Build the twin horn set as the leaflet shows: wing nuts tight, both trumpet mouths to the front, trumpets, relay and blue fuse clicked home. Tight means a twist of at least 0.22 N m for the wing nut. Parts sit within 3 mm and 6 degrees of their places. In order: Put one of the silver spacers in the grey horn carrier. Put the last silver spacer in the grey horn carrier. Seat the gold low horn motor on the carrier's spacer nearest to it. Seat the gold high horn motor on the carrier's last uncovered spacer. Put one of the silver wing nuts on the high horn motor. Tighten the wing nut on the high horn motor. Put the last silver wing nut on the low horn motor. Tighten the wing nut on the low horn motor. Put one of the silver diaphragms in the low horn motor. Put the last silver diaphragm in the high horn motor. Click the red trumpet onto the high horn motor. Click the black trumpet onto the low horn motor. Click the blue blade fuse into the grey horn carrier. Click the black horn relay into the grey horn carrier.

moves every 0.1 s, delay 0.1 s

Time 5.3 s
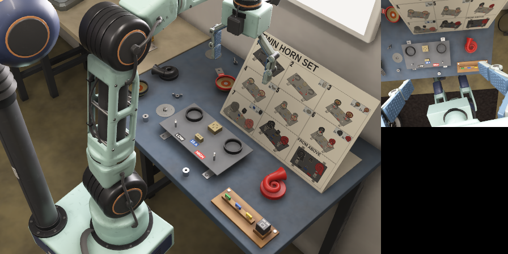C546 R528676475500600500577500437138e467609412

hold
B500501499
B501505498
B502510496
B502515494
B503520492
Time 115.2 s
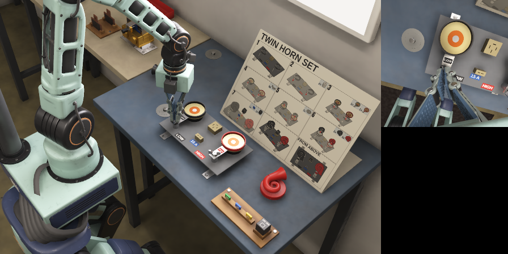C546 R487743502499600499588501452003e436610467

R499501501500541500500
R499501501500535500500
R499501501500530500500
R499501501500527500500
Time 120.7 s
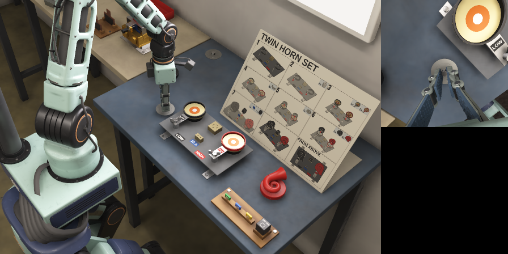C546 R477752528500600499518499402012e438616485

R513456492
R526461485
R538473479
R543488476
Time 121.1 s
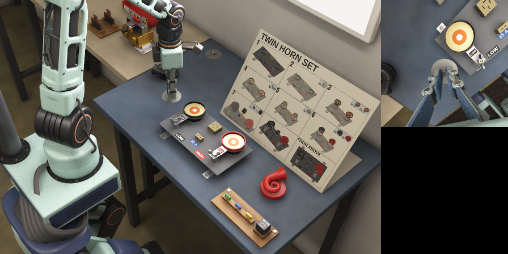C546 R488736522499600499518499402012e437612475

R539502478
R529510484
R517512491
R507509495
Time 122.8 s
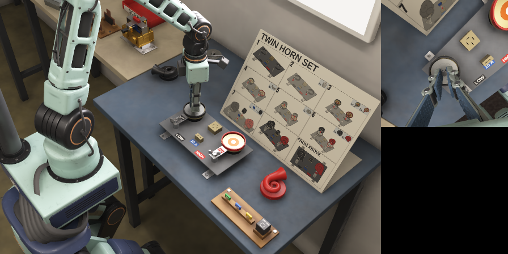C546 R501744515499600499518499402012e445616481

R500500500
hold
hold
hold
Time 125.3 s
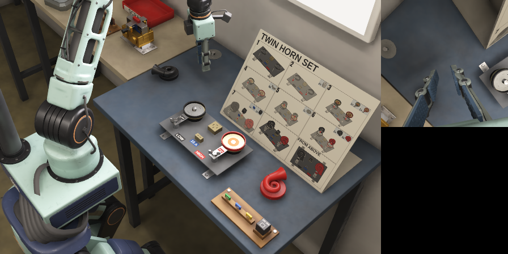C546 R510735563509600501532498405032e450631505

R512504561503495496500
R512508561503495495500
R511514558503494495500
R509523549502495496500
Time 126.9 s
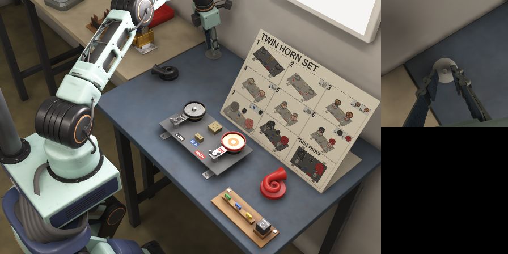C546 R519756604518598508543499410032e460668527

hold
hold
R500500500500500500469
hold
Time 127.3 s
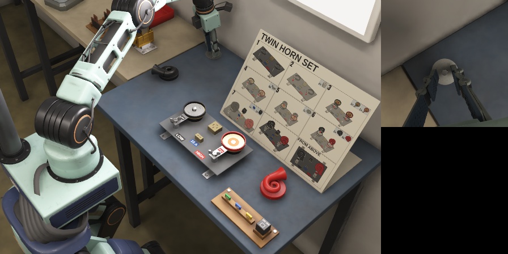C546 R519757604518598508543500410031e460668527

hold
hold
hold
hold
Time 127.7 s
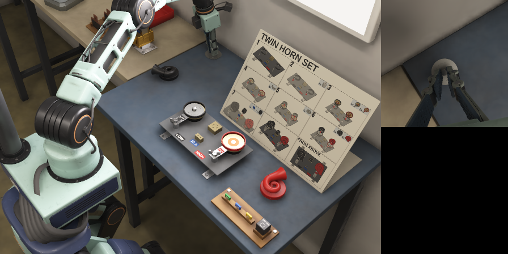C546 R519757604518598508543500410013e460668527

hold
hold
hold
hold
R500485498
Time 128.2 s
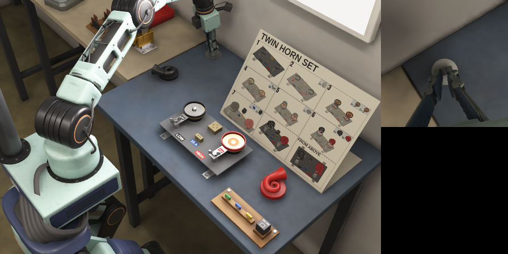C546 R519757604518598508543500410012e460668527

R500469494
R498457481
R497458465
R496465450
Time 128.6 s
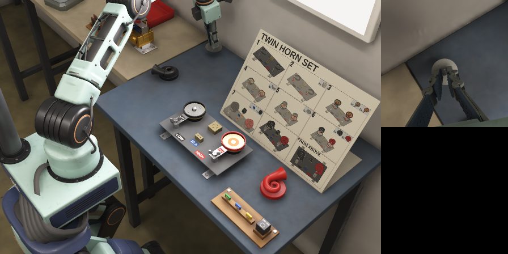C546 R518742597518598509543500410012e456652520

R496476440
R495488435
R495495434
R496499433
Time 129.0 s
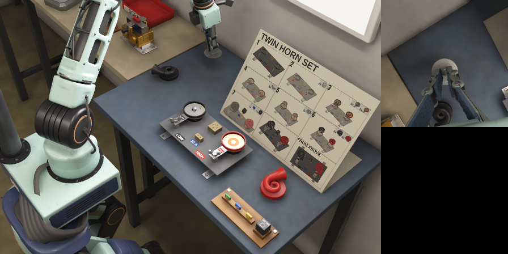C546 R516734569519598509543500410012e450630503

R497501433
R498501434
R499501433
R501501433
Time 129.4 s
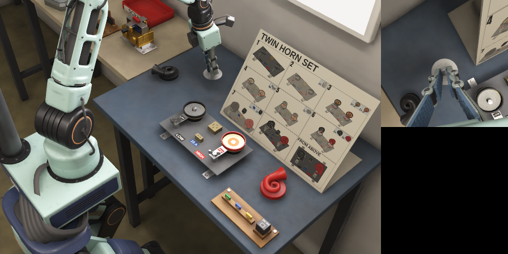C546 R515734541518598509544500410012e446618486

R503501433
R507500434
R511500434
R516500435
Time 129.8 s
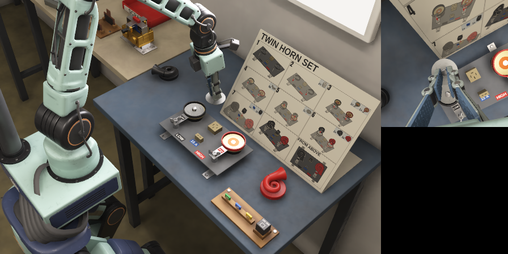C546 R518734512518598509543500410012e444613471

R520501438
R521503441
R519506448
R514510462
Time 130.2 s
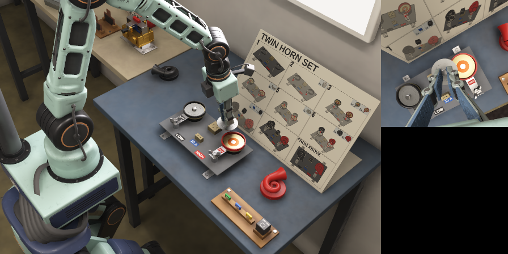C546 R526736487517598509543501410012e447612465

R509512477
R504508491
R501502498500500500500
hold
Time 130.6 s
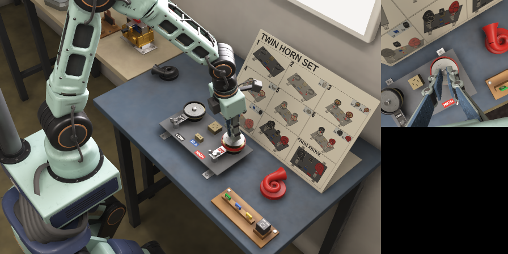C546 R529739481517598509543500410012e450613464

hold
R500501500
R500502501
R501504501
R501505501
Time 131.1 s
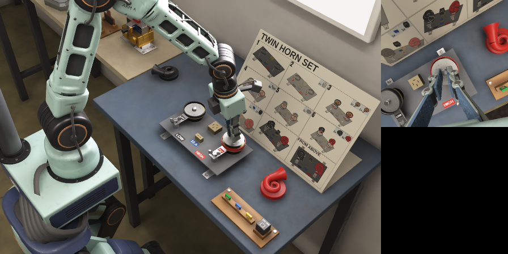C546 R529740481517598509543500410012e451614464

R500505500
R500505500
R500505500
R500506500
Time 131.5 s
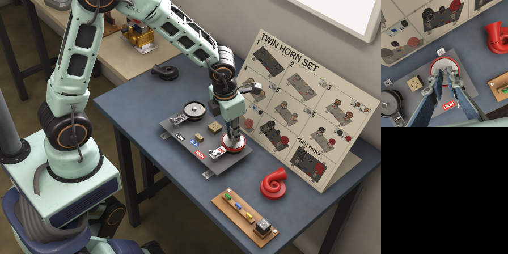C546 R529742481517598509543500410012e452614465

R500506500
R500505500e503502506
R500500500e500500500
hold
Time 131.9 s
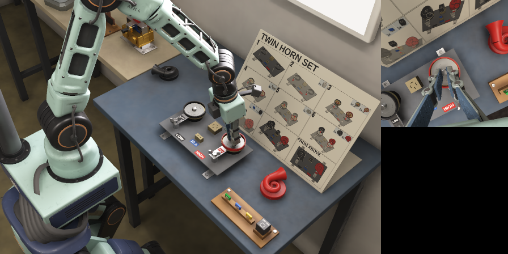C546 R529743481517598509543500410012e453614466

hold
hold
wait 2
R500500500500500500519
hold
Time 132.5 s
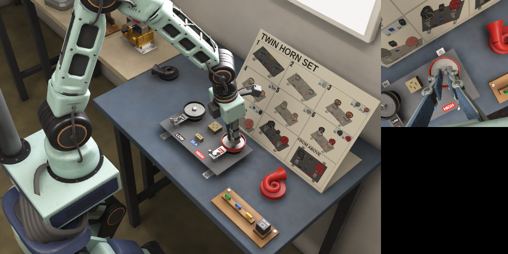C546 R529743481517598509543500410012e453614465

hold
hold
hold
hold
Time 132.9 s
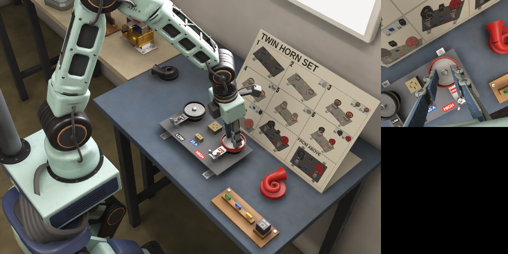C546 R529743481517598509543500410032e453614465

R503490496500499500540
R508482490499497501540
R520484476498491504540
R531492463496485507540
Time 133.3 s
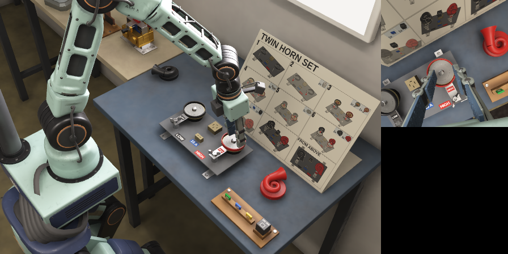C546 R533738476515599508549500413053e454615464

R538498454495481508540
R537501453495479507534
R535504456494481506500
R532507461494484505500
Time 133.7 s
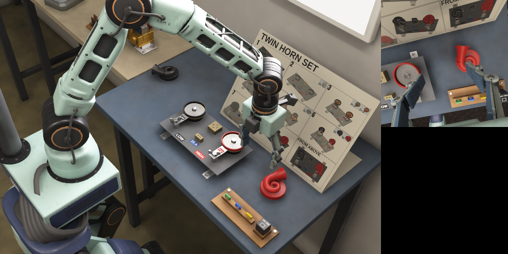C546 R549738457501600504572502431101e472623460

R523511472496490503500
R514512483498495501500
R506507493
hold
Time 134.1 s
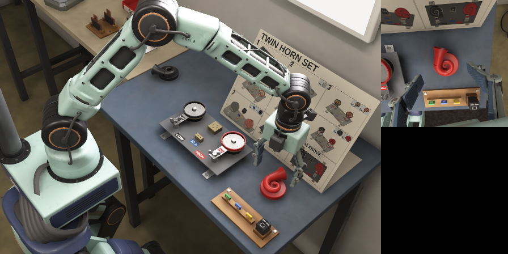C546 R556742448497600500579502438101e481630458

hold
hold
R500509500
R501519500500499500500
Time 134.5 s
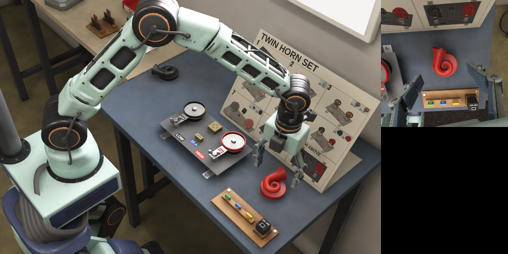C546 R556743448498600500579501438101e481630458

R501524500500498500500
R500524500500498499500
R500521499
R500518499
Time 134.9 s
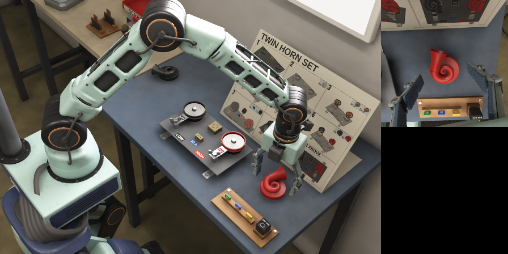C546 R556753448499600500580501440101e485634458

R500510500
hold
hold
R500500500500500500460
R500500500500500500460
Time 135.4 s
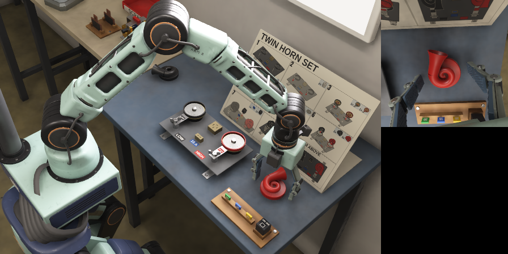C546 R556756448499600500580501440101e486635458

R500500500500500500460
R500500500500500500465
hold
hold
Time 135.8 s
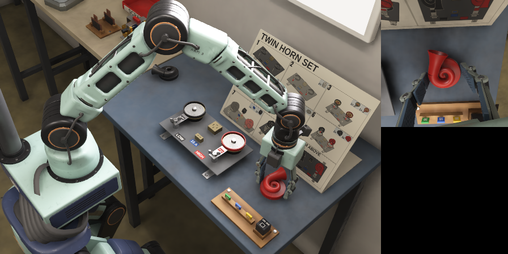C546 R556756448499600500580501440071e486635458

hold
hold
hold
R500500500
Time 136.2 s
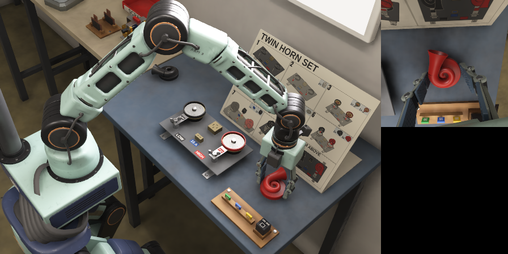C546 R556756448499600500580501440070e486635458

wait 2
R500487501500506500500
R499475502500515500500
R497471503500526500500
R496475504500535501500
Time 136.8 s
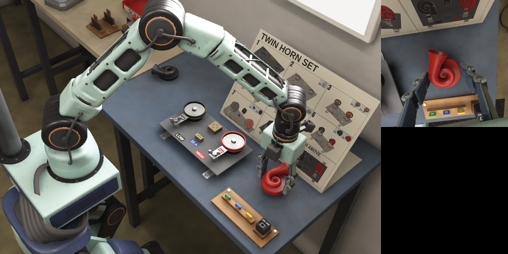C546 R555748449499600500565501424070e482631460

R495478507500539501500
R493480509499539500500
R491482511499539500500
R489484513500539500500
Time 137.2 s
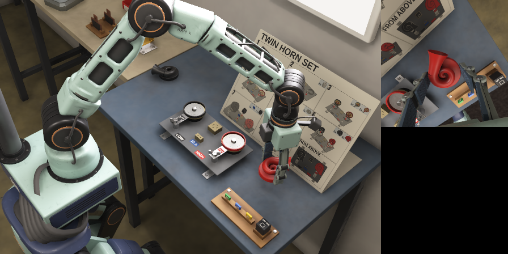C546 R552739452499600500512500401070e476628466

R488487515500539500500e486494518
R487490517500540500500
R487494518500540500500
R486496518500540501500
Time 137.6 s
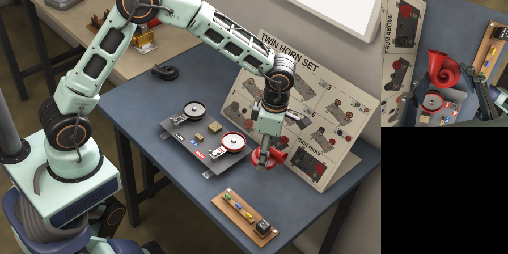C546 R547734459499600500454500411070e470625473

R486497518500540501500
R485499519500540500500
R485500519500540500500
R485500519500540500500
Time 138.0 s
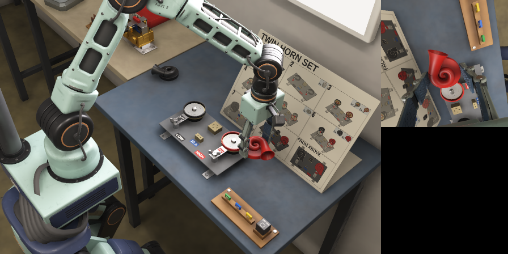C546 R541734467499600500412499452070e464623479

R486501519500540501500
R486502518499539501500
R485504519499539500500
R484504521500536500500e484502519
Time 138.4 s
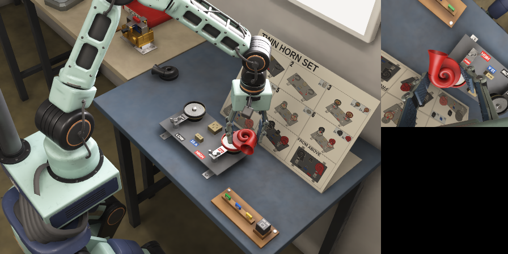C546 R534735475499600499400499510070e458623486

R486508518500525500500e488503516
R489511514500512500500e494502511
R494508507500504500500e498501505
hold
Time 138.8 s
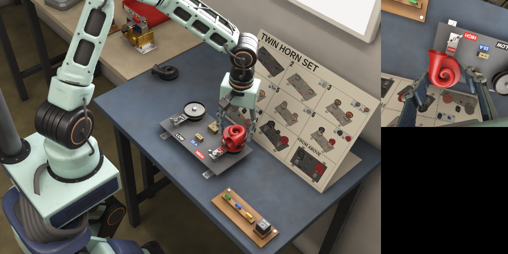C546 R530738481499600499406499533070e455624491

hold
hold
R500502500500500500500
R501504500
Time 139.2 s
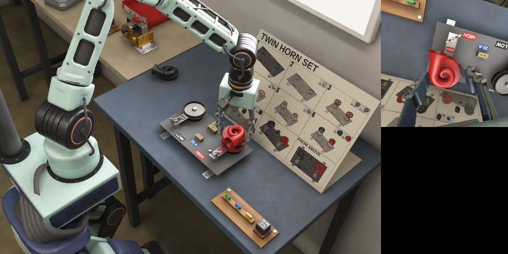C546 R530738481499600499406499533070e455624491

R501505500
R500505500
R499505500
R500505500
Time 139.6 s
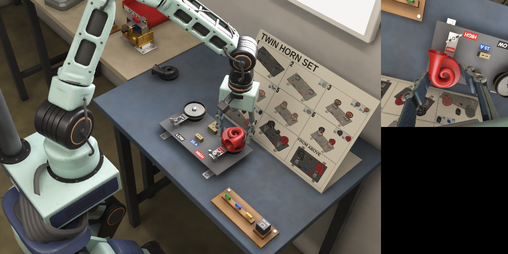C546 R530741481499600499406499533070e456625492

R500506500
R500506500
R500508500
R500510501
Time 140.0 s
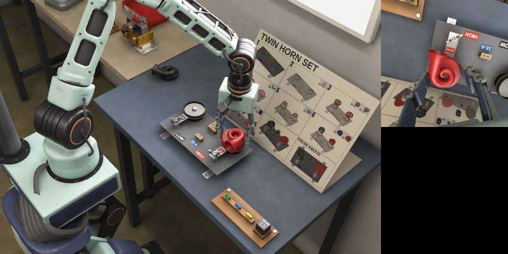C546 R530742481500600500406500533070e456625492

R500513501
R500515501
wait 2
R500518500
R500520500
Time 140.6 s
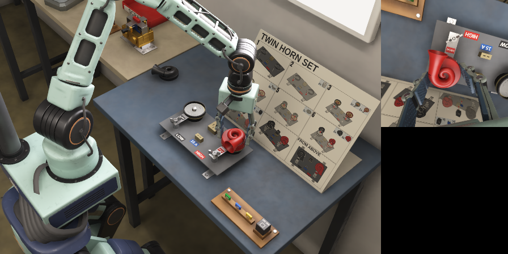C546 R530742481500600500406500534070e457626492

hold
hold
R501514501
R501509501
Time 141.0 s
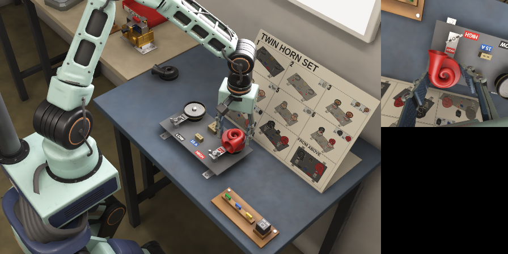C546 R530742481500600500406500534070e457626492

R501503501
R501499500
R501498500
hold
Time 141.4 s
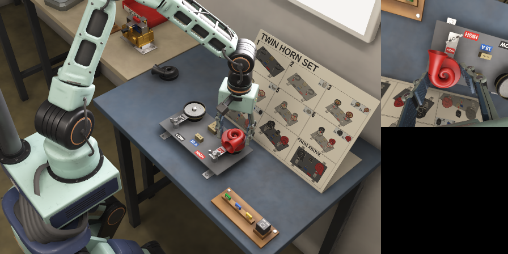C546 R530742481500600499406500534070e456625492

hold
R501499501500500501519
R501500501
hold
hold
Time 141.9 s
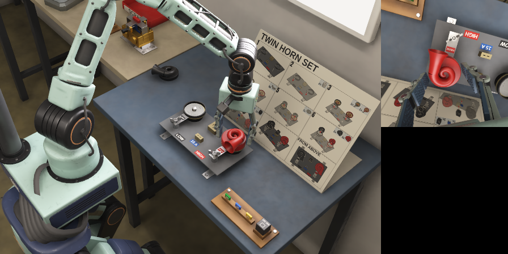C546 R530742481499600500406499534089e456625492

hold
hold
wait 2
R500486500
R498472502500499500511
